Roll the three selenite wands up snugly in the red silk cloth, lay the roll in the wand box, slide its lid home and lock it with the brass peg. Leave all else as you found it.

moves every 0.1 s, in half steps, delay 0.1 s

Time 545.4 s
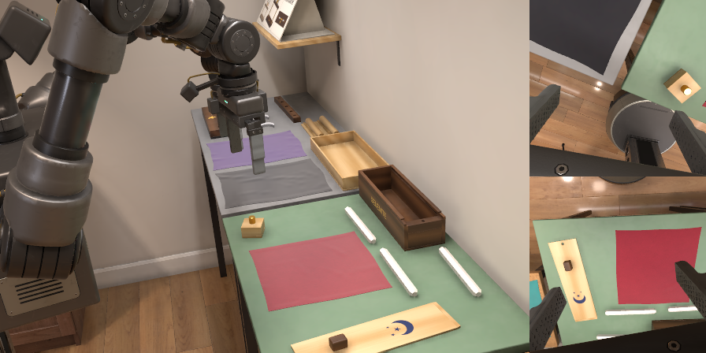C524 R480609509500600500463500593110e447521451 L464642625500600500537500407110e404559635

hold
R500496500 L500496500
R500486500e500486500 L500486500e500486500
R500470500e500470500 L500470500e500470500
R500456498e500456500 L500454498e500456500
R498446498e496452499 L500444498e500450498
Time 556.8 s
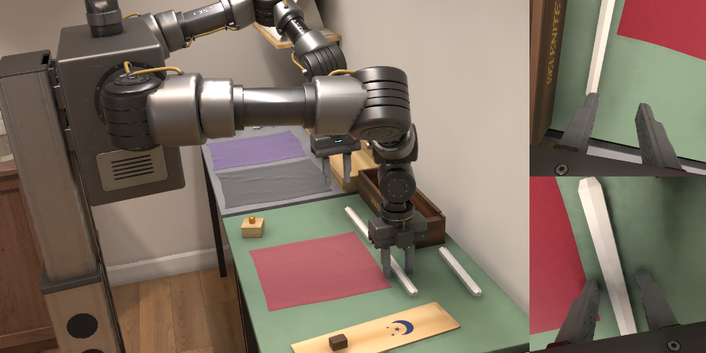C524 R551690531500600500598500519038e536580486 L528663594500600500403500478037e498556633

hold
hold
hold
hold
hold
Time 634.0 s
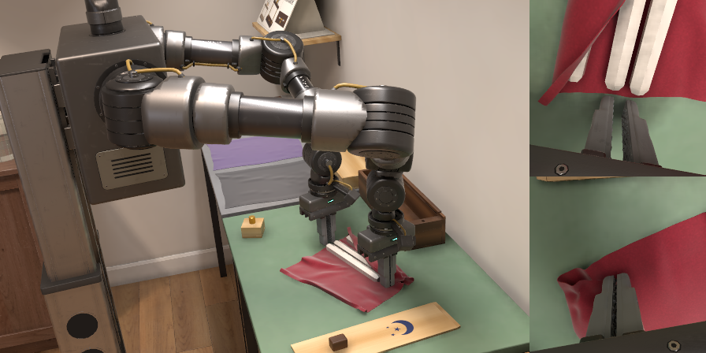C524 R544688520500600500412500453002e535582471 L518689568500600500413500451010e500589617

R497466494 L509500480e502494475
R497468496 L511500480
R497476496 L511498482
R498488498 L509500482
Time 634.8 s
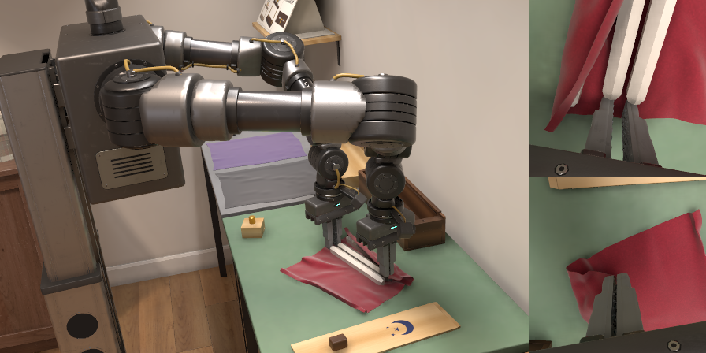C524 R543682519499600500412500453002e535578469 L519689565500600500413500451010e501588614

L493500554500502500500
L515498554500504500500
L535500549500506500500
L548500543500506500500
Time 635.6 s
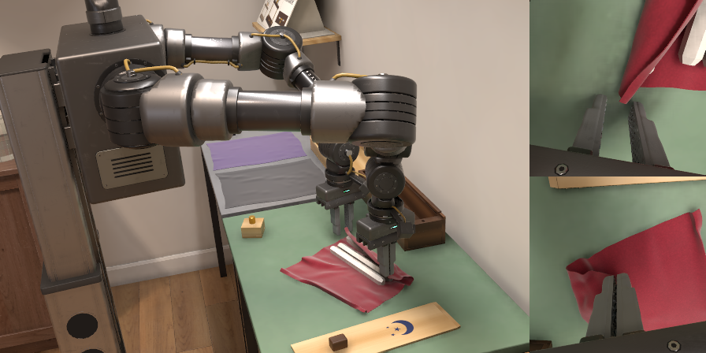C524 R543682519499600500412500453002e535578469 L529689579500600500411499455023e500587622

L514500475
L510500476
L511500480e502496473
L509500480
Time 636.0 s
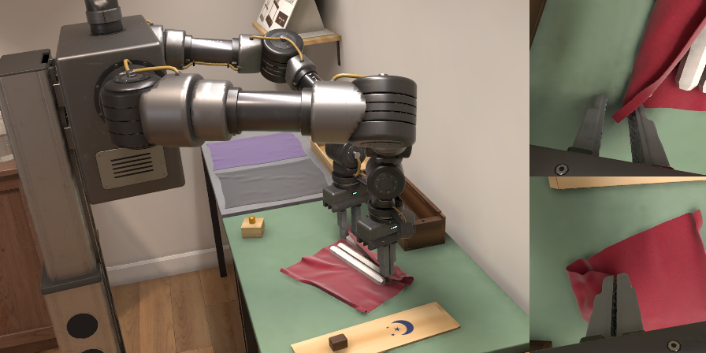C524 R543682519499600500412500453002e535578469 L532690575500600500411499455023e501587616

L511498480
L509500482
L507500485
hold
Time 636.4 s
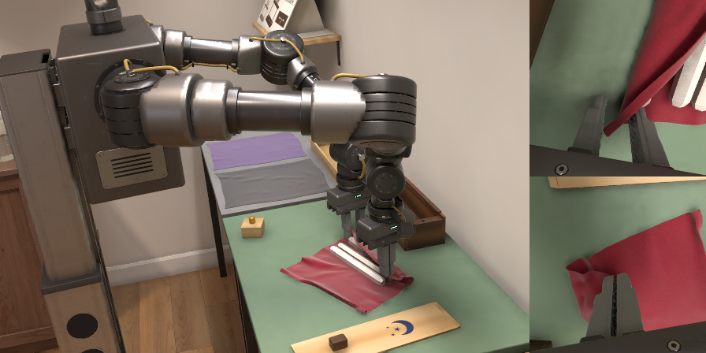C524 R543682519499600500412500453002e535578469 L534689571500600500411500455023e501587612

hold
L500500500
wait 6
L498490502
L498480502
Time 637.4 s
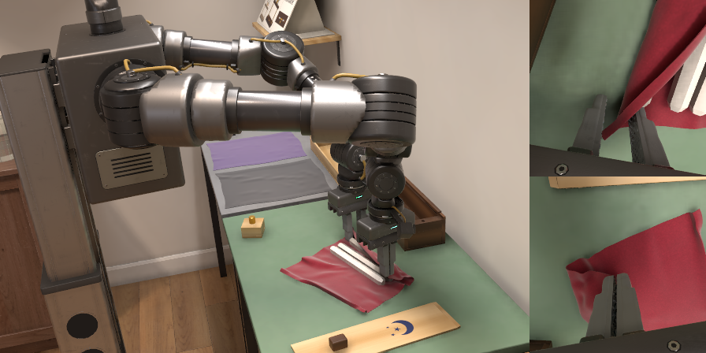C524 R543682519499600500412500453002e535578469 L534689571500600500411500455023e501587611

L500474498500506500500
L500478488500512500500
L500486476500520500500
L502494465500524500500
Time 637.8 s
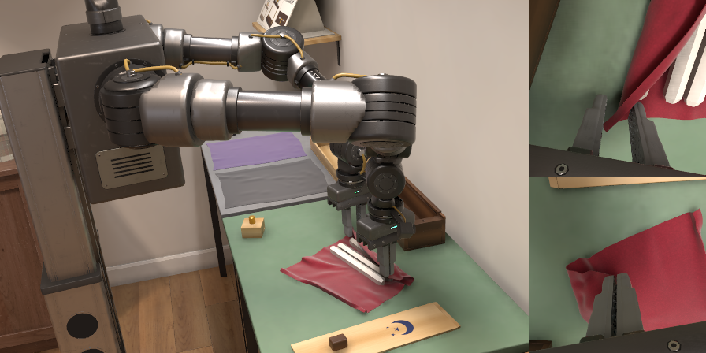C524 R543682519499600500412500453002e535578469 L534685570500600500409500459023e501584611

L502498465500524500500
L503498471500520500500
L501500484500512500500
L501500494
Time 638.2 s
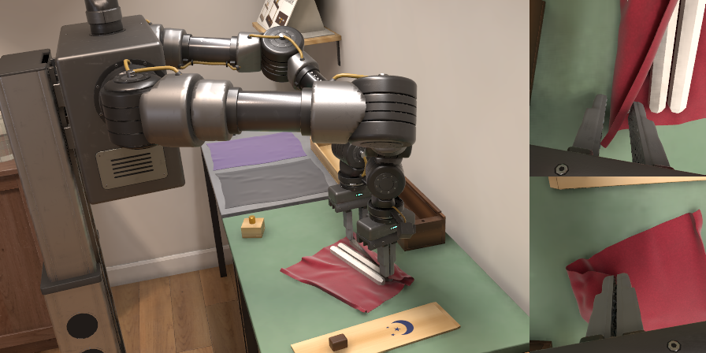C524 R543682519499600500412500453002e535578469 L534685564500600500404500473023e501584604

hold
L500500502500500498491
hold
hold
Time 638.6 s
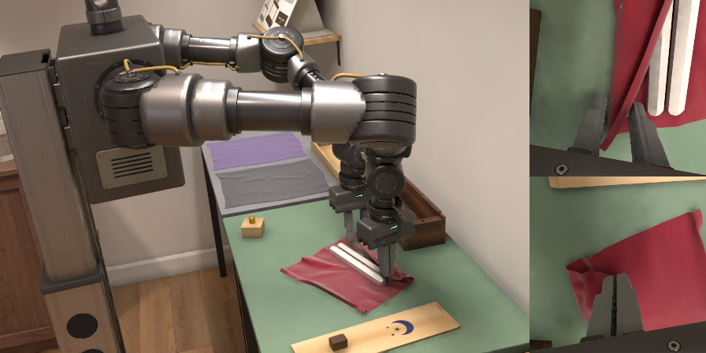C524 R543682519499600500412500453002e535578469 L534685563500600500403500474022e501584605

hold
L500500500500500500494
hold
L500500500500500500495
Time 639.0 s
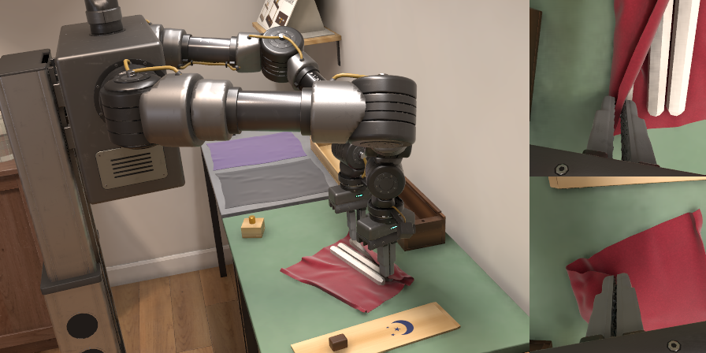C524 R543682519499600500412500453002e535578469 L535685563500600500403500474008e501584605

hold
hold
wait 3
R500500498500498500500 L491496495500494500500
R499500494500496500500 L484492489500486500500
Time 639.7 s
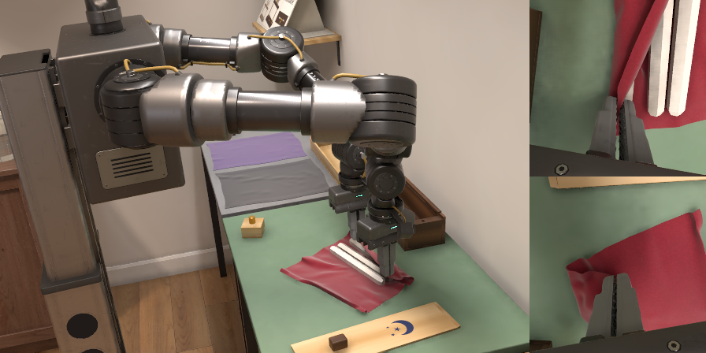C524 R543682519499600500412500453002e535578469 L534685563500600500404500473005e501584605

R496500490500494500500 L477488484500478500500
R496500487500492500500 L474488480500474500500
R496502487500490500500 L474492480500476500500
R498502486500490500500e498494490 L476496480500478502500
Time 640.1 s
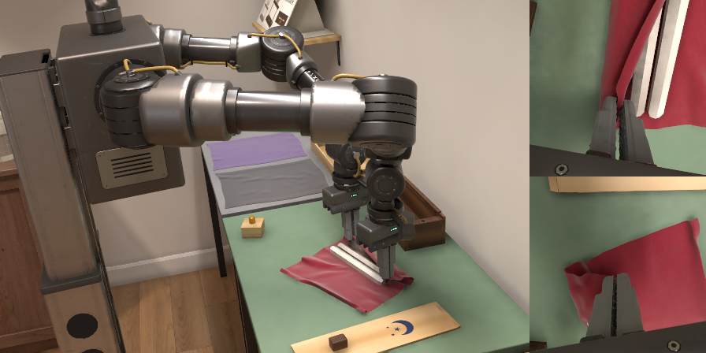C524 R543682517499600500414500449002e534578467 L530683560501600500409501459005e501584606

R496504489500492500500e499496494 L479498481500482502500
R498504488500492500500e499496494 L479500481500482500500
R496504489500492500500 L479500481500482500500
R496502490 L479502483500482500500
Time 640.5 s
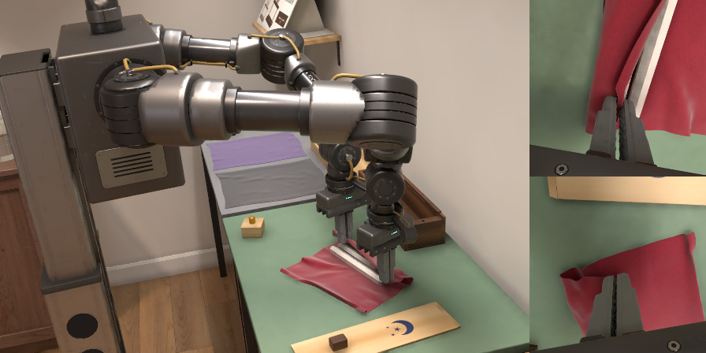C524 R542683515499600500417500444002e534577466 L525683556500600500415500448005e501585604

R497502492500496500500 L483500483500486500500
R497504492500496500500 L483502485500490500500
R497506492500494500500 L483502485500494500500
R497504492500494500500 L481504485500494500500
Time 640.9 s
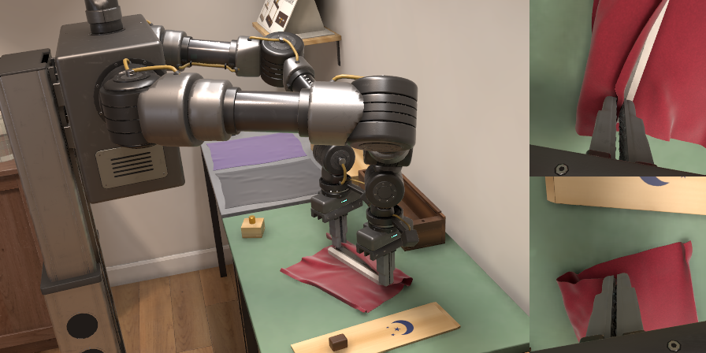C524 R542684513499600500419500441002e534578464 L522683553500600500419500441005e501587603

R497504492 L483502485e499498492
R497504492500496500500 L483502487500496500500
R497504494 L485502486
R499502496500496500500 L486502490
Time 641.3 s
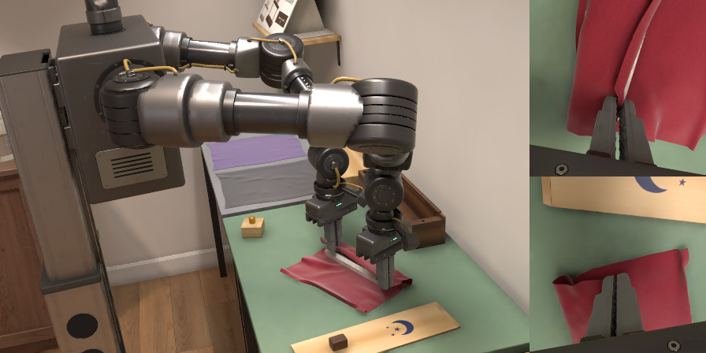C524 R541684512499600500421500439002e533578463 L519683550500600500421500439005e500587601

L493502493
hold
hold
L500498500500498500500
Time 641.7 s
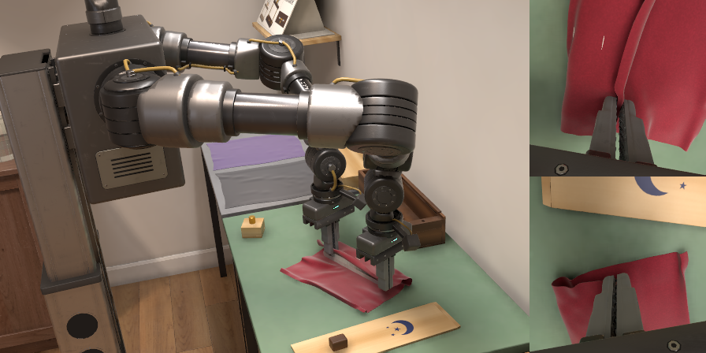C524 R541685511499600500421500438002e533578463 L518684549500600500421500439005e500587600

hold
hold
R498500500
L498500498
R498504498 L493502495500498500500
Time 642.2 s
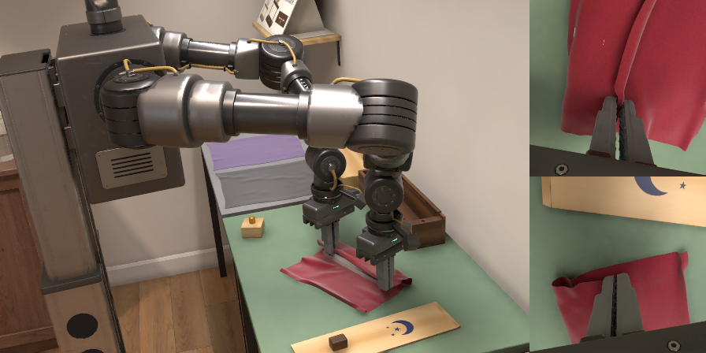C524 R541685511499600500421500438002e533578463 L518684549500600500421500438005e500587601

R497506496 L486502490500496500500
R497506496 L483502487500494500500
R497506496 L483500487500494500500
R495506497 L485502486
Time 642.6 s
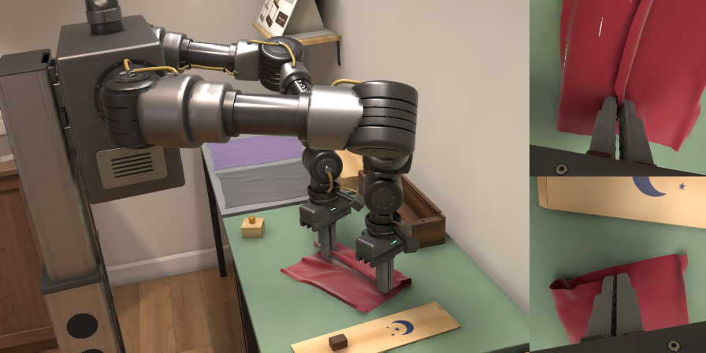C524 R541686511499600500421500438002e533579463 L515684547500600500423500436005e500588599

R497504496500500500522 L488502490500496500518
R498502498
hold
hold
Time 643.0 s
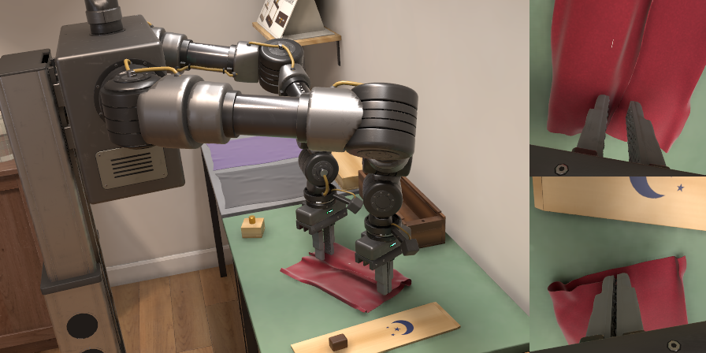C524 R540686510499600500421500439016e533580462 L514684546500600500424500434023e500589598

hold
hold
R500492500 L500492500
R500480500 L500480500
R491468497 L485472496
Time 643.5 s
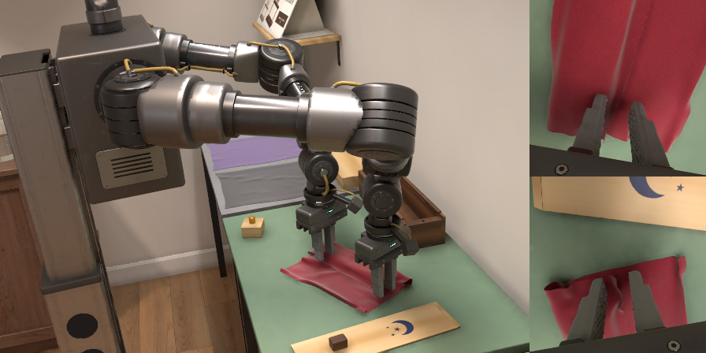C524 R540686510499600500421500438024e533579462 L514683546500600500424500435023e500588599

R477458494500498500500 L461470486
R453462488500496500500 L437478476
R432478479500492500500e494484475 L422490469e497500482
R429496478500492500500 L426500470
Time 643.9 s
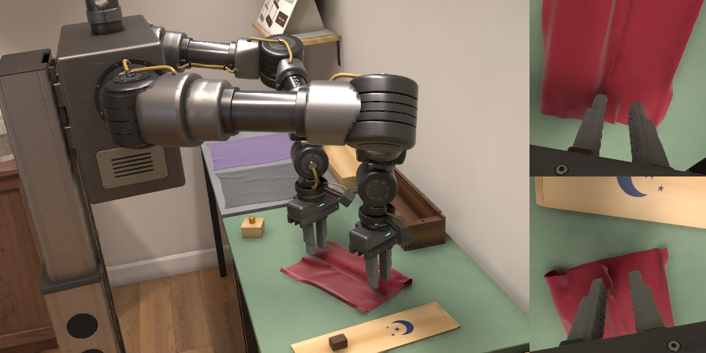C524 R534679509500600500422500437024e532574458 L506679543500600500424500434023e500587598

R444502481500494500500 L443502477
R468502489 L467502487
hold
hold
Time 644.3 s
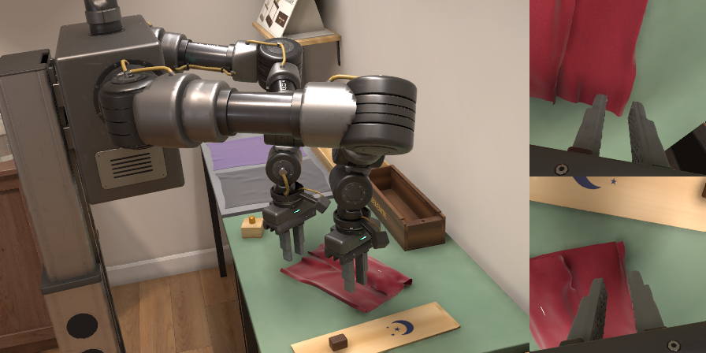C524 R525679505500600500424500435024e531575455 L496679539500600500424500434023e499588595

hold
hold
R500508500500498500500 L498508498
R500520502 L498518498
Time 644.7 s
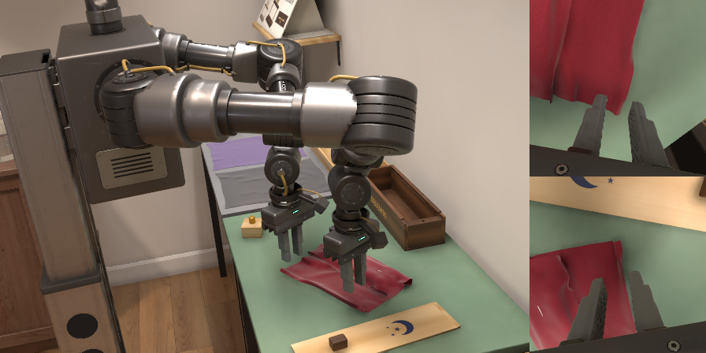C524 R525679505500600500425500434024e531575455 L496679539500600500424500434023e499588595

R500538502 L496536499
R500548502 L498548498
R500546500 L498546498
R500536500 L498536498
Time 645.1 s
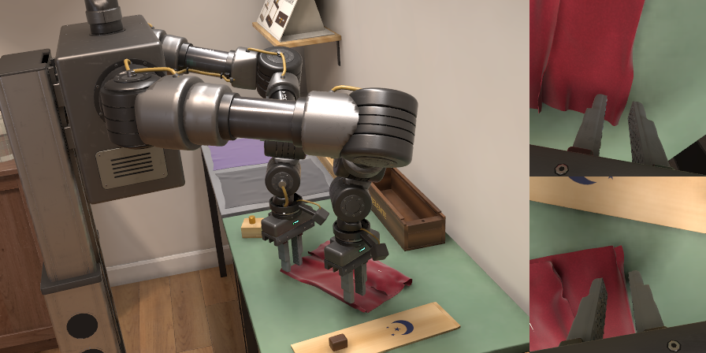C524 R525687506499600500425500434024e531581457 L496687538500600500424500434023e498594593

R500524500 L498524500
R498514500 L500516500
R500506500
R500504500500500500494 L500506502500500500495
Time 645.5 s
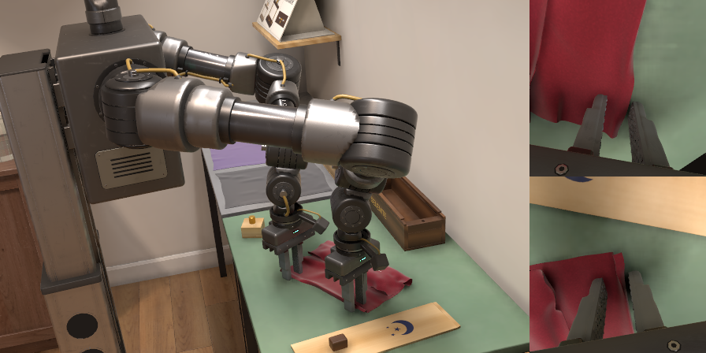C524 R525690506500600500425500434024e531584457 L495690538500600500424500434023e497596593

R502504502 L503506504
R505504503500500500488 L505506505500500500489
R507504505 L505506505
R507504505498500500496 L505506505498500500496
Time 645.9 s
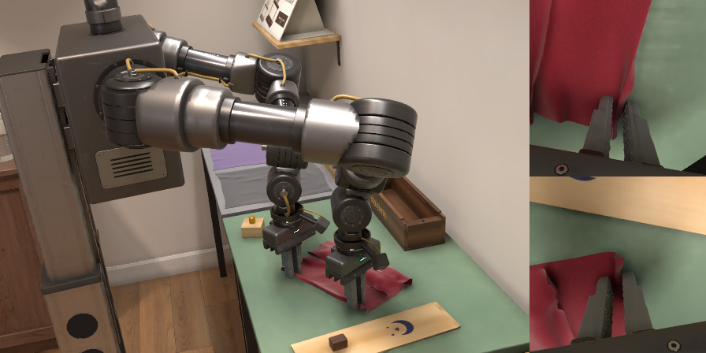C524 R526690506500600500425500434012e531584457 L496690539501600500424501435012e497596593

R507504505 L507506507
R507504505 L507506507500500502495
R507504505 L507506507
R507504505 L507506507
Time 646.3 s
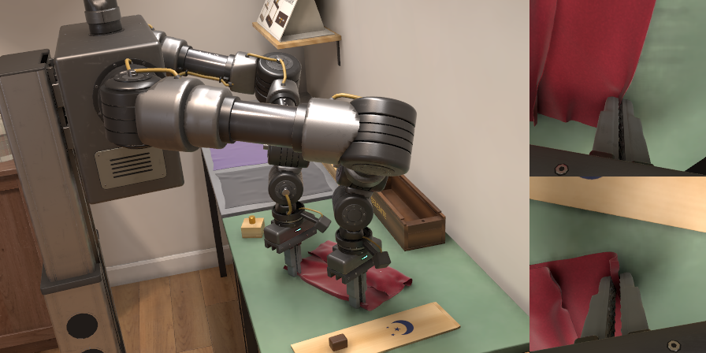C524 R527690507500600500425500434007e532584459 L497690539500600500424500435002e498596594

hold
hold
hold
R505494503 L505494505500498500500
R509484505e503484506 L510482509
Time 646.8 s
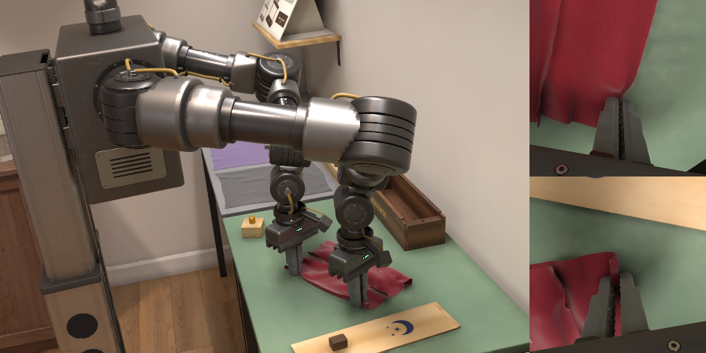C524 R527690508500600500425500434007e532584459 L497690540500600500424500435002e498596595

R517464513e506468509 L517464517
R524450520e507460515 L524450524
R534446531e508460523 L537448536
R543454537e509466529 L546456543
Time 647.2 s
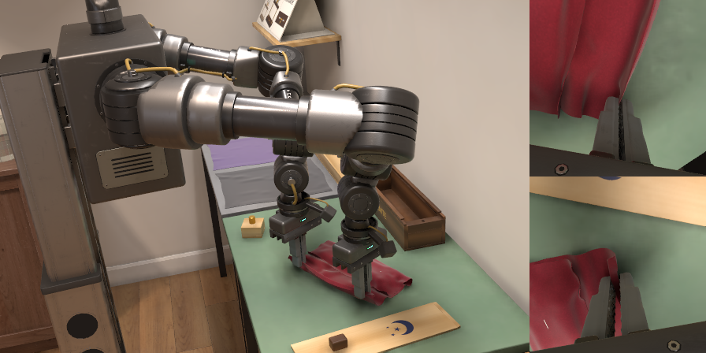C524 R531683510500600500425500434007e533577462 L501683543500600500425500434002e500589600

R548470543e511478539 L553470546
R550484542e509486541 L553484546e506476537
R546496541 L550496542e503484530
R543504537 L545504539e500490526
